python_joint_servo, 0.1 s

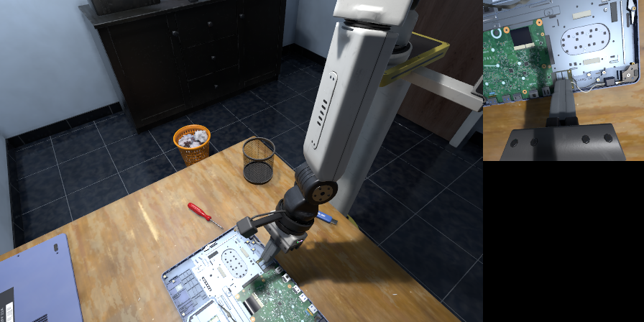R joints -26 61 105 51 -15 155, 558 171 43, 45 -1 -90, -3 -100 0, 0. Camera 722 338 551, -38 -58 -72, -83 56 -2
arm.servo_j([-0.445, 1.067, 1.828, 0.884, -0.266, 2.708])
arm.gripper.move(0.000)

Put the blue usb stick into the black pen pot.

arm.servo_j([-0.444, 1.068, 1.829, 0.873, -0.267, 2.716])
